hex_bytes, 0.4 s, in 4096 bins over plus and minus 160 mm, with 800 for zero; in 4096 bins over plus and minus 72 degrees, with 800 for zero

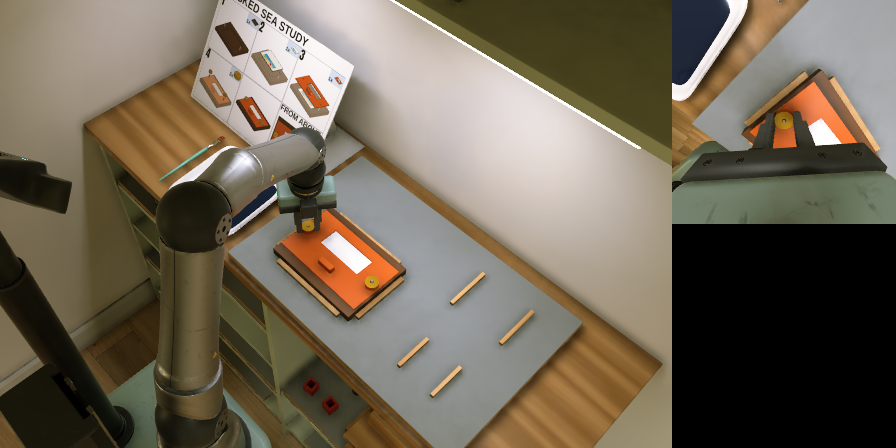R -58 1143 876, 0 100 0, 99 0 14, 25. Base. Camera 1203, 0 79 61, 100 0 0

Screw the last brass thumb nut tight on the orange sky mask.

7FF800807802803D61FF9800800800
